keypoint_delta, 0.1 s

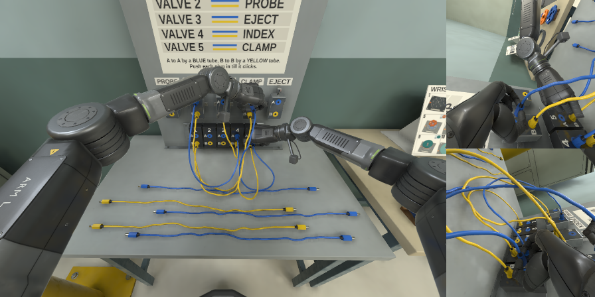R 126 452 541, -20 80 57, -98 -21 -4, 2, tips 19 35 105, 18 58 108, 6 46 63, -10 44 55, -22 42 51. L 113 294 552, 20 79 58, -98 20 5, 2, tips 18 -35 106, 18 -58 108, 7 -45 62, -10 -44 56, -22 -42 51. Base. Head 0 38. Camera 561, 0 66 75, 100 0 0

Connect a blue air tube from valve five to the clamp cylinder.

R499510521497498501505500501t501518490i504483488m500500500r500499500l501499501 L501502518504498500495500500t502478486i505521486m500500500r500500500l500500500 B500500500
